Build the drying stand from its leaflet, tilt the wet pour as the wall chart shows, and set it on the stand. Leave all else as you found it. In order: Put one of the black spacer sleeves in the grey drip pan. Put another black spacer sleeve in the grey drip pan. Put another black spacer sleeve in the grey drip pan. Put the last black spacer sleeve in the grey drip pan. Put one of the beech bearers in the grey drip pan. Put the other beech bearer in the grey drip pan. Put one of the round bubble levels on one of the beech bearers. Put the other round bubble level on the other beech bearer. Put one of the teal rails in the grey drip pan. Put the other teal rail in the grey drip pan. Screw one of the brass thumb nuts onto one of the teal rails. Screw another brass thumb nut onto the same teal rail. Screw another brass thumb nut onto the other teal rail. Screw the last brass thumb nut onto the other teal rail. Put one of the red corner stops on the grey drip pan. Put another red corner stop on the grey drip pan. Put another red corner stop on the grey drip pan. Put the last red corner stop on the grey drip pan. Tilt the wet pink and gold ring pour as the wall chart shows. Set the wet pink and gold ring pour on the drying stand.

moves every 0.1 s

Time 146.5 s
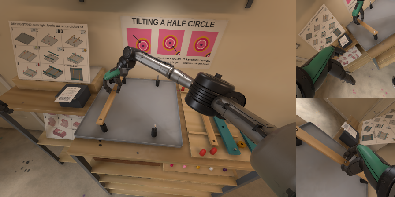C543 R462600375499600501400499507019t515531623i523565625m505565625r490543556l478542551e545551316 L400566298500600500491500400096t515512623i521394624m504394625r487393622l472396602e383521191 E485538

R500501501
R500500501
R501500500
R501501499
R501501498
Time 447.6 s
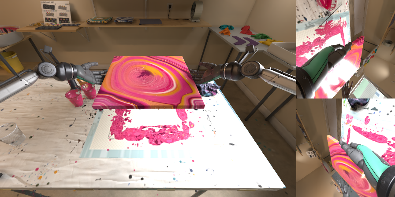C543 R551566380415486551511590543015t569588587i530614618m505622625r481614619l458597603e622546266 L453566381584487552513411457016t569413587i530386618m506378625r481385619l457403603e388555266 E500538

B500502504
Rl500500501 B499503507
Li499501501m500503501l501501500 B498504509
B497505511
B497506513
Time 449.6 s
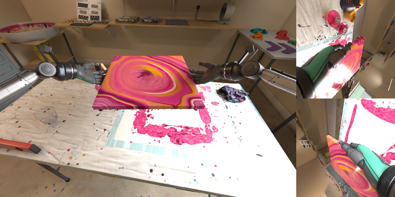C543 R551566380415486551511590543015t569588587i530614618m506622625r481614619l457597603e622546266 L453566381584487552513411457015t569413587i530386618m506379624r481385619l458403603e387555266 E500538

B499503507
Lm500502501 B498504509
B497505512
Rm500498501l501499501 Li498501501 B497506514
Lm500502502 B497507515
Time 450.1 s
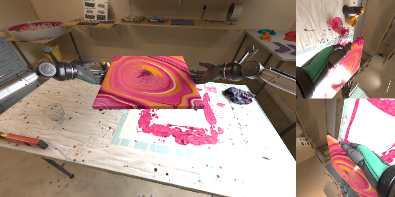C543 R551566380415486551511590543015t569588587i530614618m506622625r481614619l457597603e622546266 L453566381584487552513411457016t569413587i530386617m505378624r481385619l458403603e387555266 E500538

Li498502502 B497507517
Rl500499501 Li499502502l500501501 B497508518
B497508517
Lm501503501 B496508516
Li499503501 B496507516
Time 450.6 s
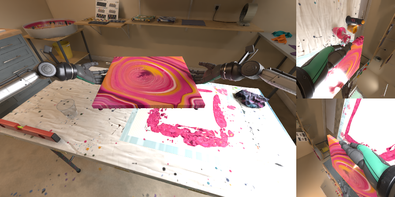C543 R551566380415487551512590543016t569588587i530614618m506622625r481614619l458598603e622546267 L453566381584487553513411457017t569413587i530385619m505377625r481385619l458403603e387555265 E500538

Rm500497502 Li499503500m501503501 B497506515
B498505513
Rl500498500 B498505510
B498504507
Rm500496501l500498500 Li499502501l501500500 B499502505
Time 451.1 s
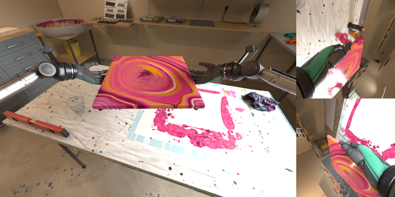C543 R551566380415486551512590543016t569588587i530614618m505622625r481614619l458597603e622546266 L453567381584487553513411457016t569413587i530386618m506378625r481385619l457403603e388555266 E500538

hold
B500501502
B499502504
Ll500501500 B499503506
Rm501497501 B498504509
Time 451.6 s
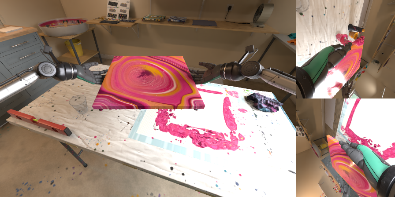C543 R551566380415486551511590543015t569588587i530614618m505622625r481614619l458597603e622546266 L453566381584487552513411457016t569413587i530386618m506378625r481385619l458402603e387555266 E500538

Rl500500501 B498505511
Li499501501 B497506514
Rm500498501 B497506515
B497507516
B497508517
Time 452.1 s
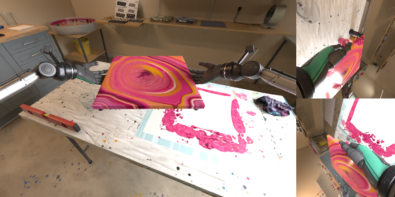C543 R551566380415486551511590543015t569588587i530614618m506622625r481614619l457598603e622546266 L453566381584487553513411457016t569413587i530385618m506378625r481385619l458403603e387555266 E500538

B496508518
B496507517
Rl501498501 B497507516
B497507515
L501499500 B497506513
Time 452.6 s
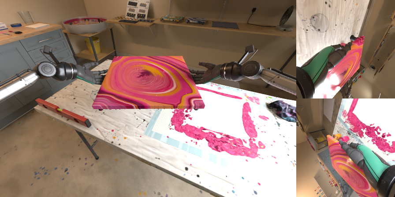C543 R551566380415486551511590543015t569588587i530614618m505622625r481614619l458598603e622546266 L453566381584487553513411457016t569413587i530385618m506378625r481385619l458403603e387555266 E500538

Rl500498500 Ll500501501 B498505511
B499504508
Rl500498500 B499502506
Li499502500
B499501502
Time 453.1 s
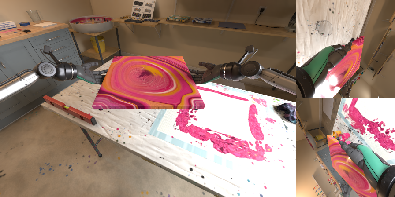C543 R551566380415486551512590543015t569588587i530614618m505622625r481614619l458596603e622546266 L453566381584487552513411457016t569413587i530386618m506378625r481385619l457403603e388555266 E500538

B499502503
Rl500499501 B499503506
Rl500500501 B499504508
B498505511
Rm501498501 Li499501501l500501500 B497505513
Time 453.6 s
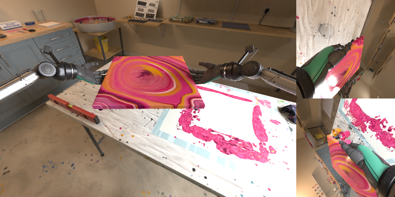C543 R551566380415486551511590543015t569588587i530614618m505622625r481614619l457598603e622546266 L453566381584487552513411457016t569413587i530386618m506378625r481385619l457403603e388555266 E500538

B497506515
Lm500502500 B497507516
B497508517
B496508517
Rl501498500 Li499502501m500502501l501500500 B496508517
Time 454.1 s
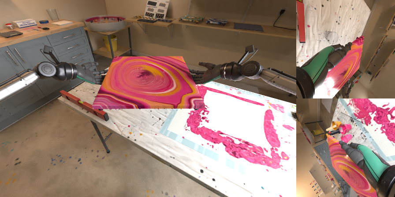C543 R551566380415486551511590543015t569588587i530614618m506622625r481614619l457598603e622546266 L453566381584487552513410457016t569413587i530385618m505378624r481385619l457403603e388555266 E500538

B497507516
Rm500497501 B497506515
B497506514
Rl500499501 Lm501502502 B498505512
B499504509
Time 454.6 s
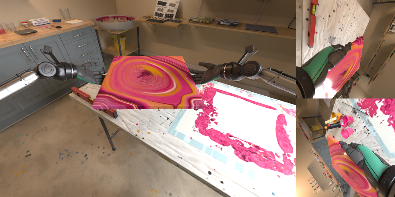C543 R551566380415486551511590543015t569588587i530614618m505622625r481614619l458597603e622546266 L453566381584487552513411457016t569413587i530385618m505378625r481385619l458402603e388555266 E500538

B499503506
B499502504
Lm501503501l500501501
B499501502
Lm501503501 B499502505
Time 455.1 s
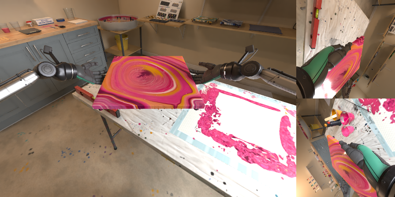C543 R551566380415486551511590543015t569588587i530614618m505622625r481614619l458597603e622546266 L453566381584487552513411457016t569413587i530386618m506378625r481385619l458402603e387555266 E500538

Rl500499501 B499504508
B498505510
B497506512
Lm500503500l500501500 B497506514
Rm501497501 B497507516
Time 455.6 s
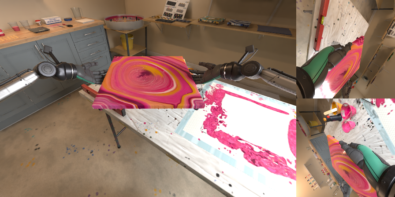C543 R551566380415486551511590543015t569588587i530614618m505622625r481614619l457598603e622546266 L453566381584487552513411457016t569413587i530386618m506378625r481385619l458403603e388555266 E500538

Rl500498500 Li500502501 B497507517
B497507517
B496507517
Lm501502501 B496508517
B497507516
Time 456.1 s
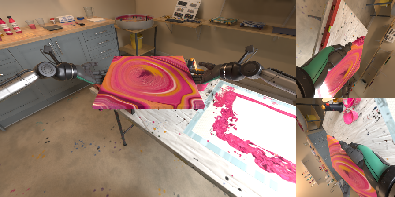C543 R551566380415486551511590543015t569588587i530614618m506622625r481614619l457597603e622546266 L453566381584487552513411457015t569413587i530386618m505379624r481385619l457403603e387555266 E500538

B498506514
Rm500498501l500500501 Li499501500 B498505512
Lm500501501 B498505510
B498504507
B499502504
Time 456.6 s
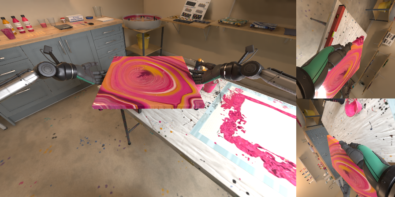C543 R551566380415486551511590543015t569588587i530614618m505622625r481614619l457598603e622546266 L453566381584487552513411457016t569413587i530385618m505378625r481385619l457403603e388555266 E500538

hold
Rm500498502l501498500 Lm501503502 B500501502
B499502504
Li499502501 B498503507
Rm501497501 Ll500500501 B498504510
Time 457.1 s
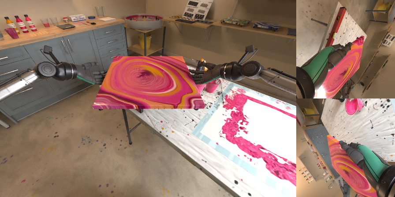C543 R551566380415486551511590543016t569588587i530614618m505623625r481614619l458597603e621546266 L453567381584488552513410457016t569413587i530386618m506377625r481385619l457403603e387555265 E500538

B498505512
Rm501497501 B497506514
Rm500497501l500499501 Ll501501500 B497507515
Lm500503500 B497508516
Rm500496501 Li499501501l501501500 B497508517
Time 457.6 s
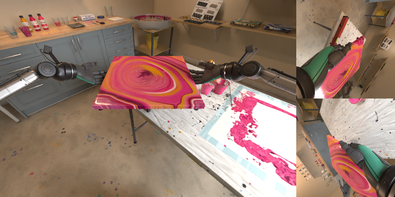C543 R551566380415486551511590543015t569588587i530614618m506622625r481614619l458597603e621546267 L453566381584487552513411457016t569413587i530386618m506378625r481385619l458402603e387555265 E500538

Li499500501m500502500 B496507517
B496507517
Ll500501500 B497507516
B497507515
Rm501498501 B497506513
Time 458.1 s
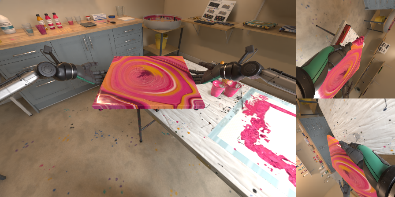C543 R551566380415486551511590543015t569588587i530614618m505621625r481614619l458597603e621546267 L453566381584487552513411457016t569413587i530385618m505378624r481385619l458403603e387555266 E500538

Li500502500 B498505511
B499503508
Lm501502502 B499502505
hold
B499501503
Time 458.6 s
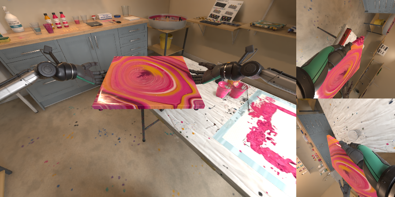C543 R551566380415486551511590543015t569588587i530614618m506622625r481614619l458597603e622546266 L453566381584487552513411457016t569413587i530386618m506377625r481385619l458403603e388555266 E500538

Rm500498501 Lm501503501 B499503506
B498505511
Lm500503501l500501501 B498506513
Lm500503501 B497506514
Rl500499500 B497506512
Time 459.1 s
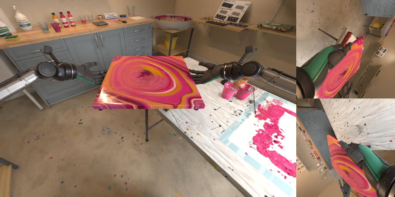C543 R551566380415486551511590543015t569588587i530614618m505622625r481614619l458597603e622546266 L453566381584487552513410457016t569413587i530386618m506378625r481385619l458403603e388555266 E500538

B498504509
hold
Li499501500 B501501502
B502501502
B503502504
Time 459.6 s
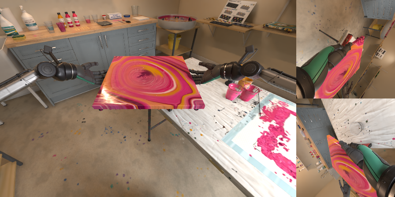C543 R551566380415486551511590543015t569588587i530614618m505622625r481614619l457597603e622546266 L453566381584487552513411457015t569413587i530386618m506379625r481385619l457403603e387555266 E500538

Li499501501 B504503506
B506504507
B507504508
Rl500499501 Ll500501500 B508504509
B508505510
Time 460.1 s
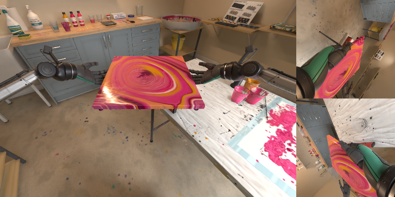C543 R551566380415486551511590543015t569588587i530614618m505622625r481614619l457597603e622546266 L453566381584487552513411457016t569413587i530386618m505378625r481385619l457403603e388555266 E500538

Lm501502500 B509505511
Li500501500 B509506511
B509506511
Rl501499501 Ll501500500 B508506511
Rm501497500 B508505511
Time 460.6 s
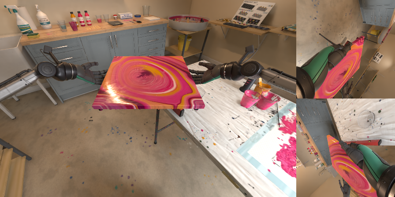C543 R551566380415486551511590543015t569588587i530614618m505622625r481614619l457598603e622546266 L453566381584487552513410457016t569413587i530386617m506378624r481385619l457403603e388555266 E500538

Rl501498501 Li499501501 B508505510
Lm500502502 B508504509
Rm501499501 B506503507
B505503506
Rl500499500 B504503505
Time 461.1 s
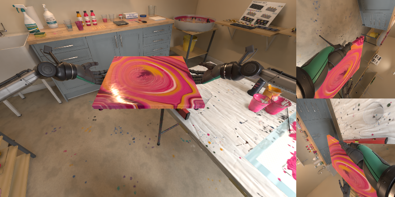C543 R551566380415486551511590543015t569588587i530614618m506622625r481614619l458597603e622546266 L453567381584487552513410457017t569413587i530385618m505377625r481385619l458402603e388555266 E500538

Rm500498501 Ll500501501
hold
Li500502501 B501500501
Lm501503501 B502501503
Ll500501500 B503502505
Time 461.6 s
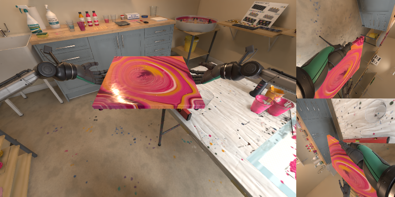C543 R551566380415486551511590543015t569588587i530614618m506622625r481614619l458597603e622546267 L453566381584487552513411457016t569413587i530386618m505378625r481385619l458403603e387555266 E500538

B505503506
B507504507
B507505508
B507505510
Li499501500 B508505511
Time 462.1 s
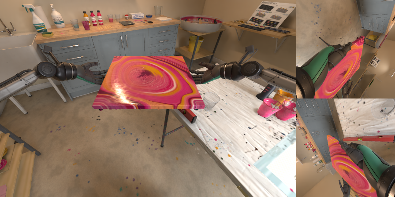C543 R551566380415486551511590543015t569588587i530614618m506622625r481614619l458597603e622546266 L453567381584487552513410457016t569413587i530386618m506378625r481385619l458403603e388555266 E500538

B509505511
B509505511
B509505511
Rm500498502 B509506510
B508505509
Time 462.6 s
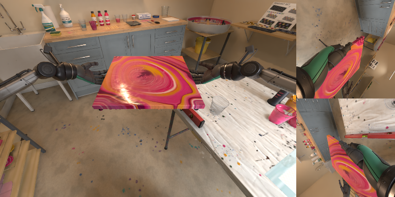C543 R551566380415486551511590543015t569588587i530614618m506622625r481614619l458597603e622546266 L453566381584487552513410457016t569413587i530386618m506378625r481385619l458403603e387555266 E500538

Lm500503500 B507504508
Rm500497501 B505503507
Ll500500501 B504503506
B503502504
Lm501502501
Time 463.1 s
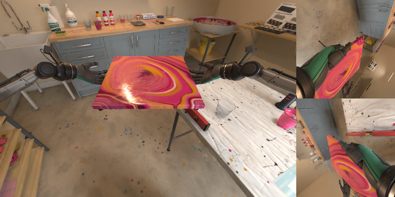C543 R551566380415486551511590543015t569588587i530614618m505622625r481614619l458597603e622546266 L453566381584487552513411457016t569413587i530386618m505379624r481385619l457402603e388555266 E500538

Rm501497501 B501501501
Lm501502502 B502501502
Li500501501l500502500 B503501504
Rm501497500 B504502505
B505504507
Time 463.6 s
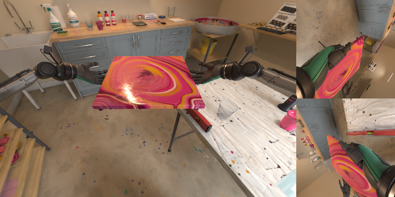C543 R551566380415486551511590543015t569588587i530614618m506622625r481614619l458597603e622546266 L453566381584487552513411457016t569413587i530386618m506378625r481385619l457403603e387555266 E500538

B507505508
Rl500499501 B508505509
B508505510
Rm500498501 Ll501500500 B508505511
B509505511
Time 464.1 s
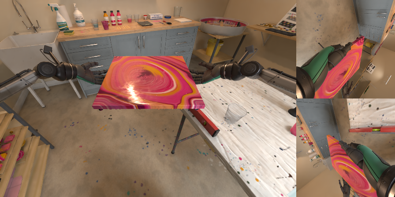C543 R551566380415486551511590543015t569588587i530614618m506621624r481614619l457598603e622546267 L453567381584487552513410457016t569413587i530386618m506378625r481385619l457403603e387555266 E500538

Rm500498502l500499500 B509505511
Li499501500 B509505511
B508505510
Lm500503501 B508505509
B506504508
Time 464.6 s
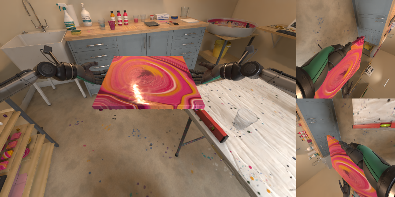C543 R551566380415486551511590543015t569588587i530614618m505622625r481614619l457598603e622546267 L453567381584487552513410457016t569413587i530386618m506378625r481385619l458402603e387555266 E500538

B505503507
Rl500498501 Ll500501501 B504503505
B503502504
Rl501498501
Li500501500m500502500 B501500501
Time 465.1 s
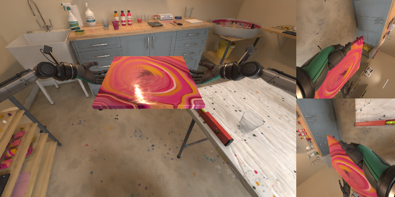C543 R551566380415486551511590543015t569588587i530614618m505622625r481614619l457597603e622546266 L453567381584487552513410457016t569413587i530386618m505378625r481385619l458402603e388555266 E500538

B502501502
Rm501497500 B503502504
Rl500499500 Lm501502501 B504503505
B506504507
Rm500498501 B507504508
